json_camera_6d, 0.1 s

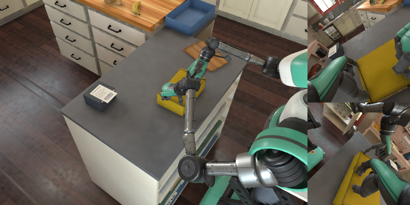R 213 -89 1295, -4 61 79, -61 61 -50, 33, tips 14 22 124, 23 70 125, 6 70 125, -10 40 66, -21 39 60. L 86 -21 1235, 8 55 83, 82 43 -37, 59, tips 15 4 124, 15 -96 125, 6 -43 74, -10 -40 66, -22 -39 59. Base. Camera 1871, 0 -65 -76
{"right": {"position": [0.213, -0.089, 1.295], "rotation": [0.790, 0.505, -0.347, -0.612, 0.610, -0.504], "gripper": 0.033, "thumb": [0.014, 0.022, 0.124], "index": [0.023, 0.070, 0.125], "middle": [0.006, 0.070, 0.125], "ring": [-0.010, 0.040, 0.066], "little": [-0.021, 0.039, 0.060]}, "left": {"position": [0.086, -0.021, 1.235], "rotation": [0.563, -0.713, 0.419, 0.823, 0.432, -0.370], "gripper": 0.059, "thumb": [0.015, 0.004, 0.124], "index": [0.015, -0.096, 0.125], "middle": [0.006, -0.043, 0.074], "ring": [-0.010, -0.040, 0.066], "little": [-0.022, -0.039, 0.059]}, "base": [0.000, 0.000, 0.000]}

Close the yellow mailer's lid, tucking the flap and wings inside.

{"right": {"position": [0.211, -0.086, 1.303], "rotation": [0.792, 0.499, -0.351, -0.609, 0.618, -0.497], "gripper": 0.034, "thumb": [0.015, 0.022, 0.124], "index": [0.024, 0.072, 0.126], "middle": [0.006, 0.070, 0.125], "ring": [-0.010, 0.040, 0.066], "little": [-0.021, 0.039, 0.060]}, "left": {"position": [0.086, -0.005, 1.251], "rotation": [0.560, -0.709, 0.429, 0.824, 0.423, -0.378], "gripper": 0.056, "thumb": [0.015, 0.001, 0.125], "index": [0.015, -0.096, 0.125], "middle": [0.006, -0.043, 0.074], "ring": [-0.010, -0.040, 0.066], "little": [-0.021, -0.039, 0.059]}, "base": [0.000, 0.000, 0.000]}
